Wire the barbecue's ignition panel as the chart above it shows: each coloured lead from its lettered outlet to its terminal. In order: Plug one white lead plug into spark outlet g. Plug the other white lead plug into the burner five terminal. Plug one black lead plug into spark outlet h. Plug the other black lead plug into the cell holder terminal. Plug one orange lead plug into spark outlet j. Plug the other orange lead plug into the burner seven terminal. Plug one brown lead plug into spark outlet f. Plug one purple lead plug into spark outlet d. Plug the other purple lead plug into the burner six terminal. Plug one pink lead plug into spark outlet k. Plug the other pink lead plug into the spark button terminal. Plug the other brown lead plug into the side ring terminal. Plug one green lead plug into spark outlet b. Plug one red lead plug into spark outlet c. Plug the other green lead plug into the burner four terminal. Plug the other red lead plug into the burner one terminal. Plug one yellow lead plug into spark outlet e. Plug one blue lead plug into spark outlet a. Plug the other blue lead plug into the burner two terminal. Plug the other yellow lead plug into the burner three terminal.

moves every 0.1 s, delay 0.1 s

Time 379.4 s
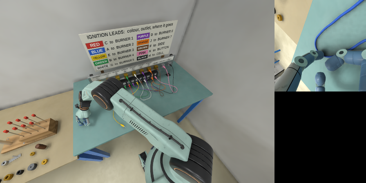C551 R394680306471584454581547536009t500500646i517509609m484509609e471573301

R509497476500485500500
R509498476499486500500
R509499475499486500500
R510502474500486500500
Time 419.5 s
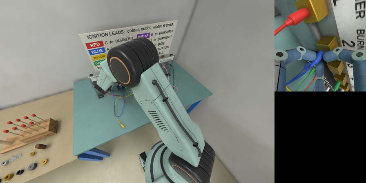C551 R442643381485561578559443557017t500483632i514508632m485508632e496537299

R502502493515496507500
R502501494514496506500
R501501496509497504500
R500500499504499502500
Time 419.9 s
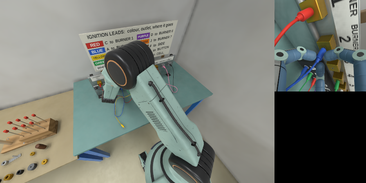C551 R442643379474543587561438549018t500483632i515508632m485509632e493539300

hold
hold
Rt500505500i496498500m504498500
R500500499
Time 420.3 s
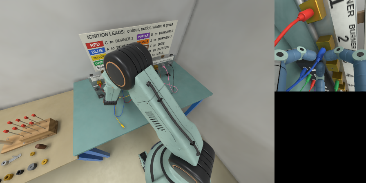C551 R442642379474541588562438548016t500484632i514508632m485508632e493540301

Rt500505500m504498500
R500500500t500504500i496498500m504497500
R500500501t500504500i496498500m504497500
R499500502t500504500m504497500
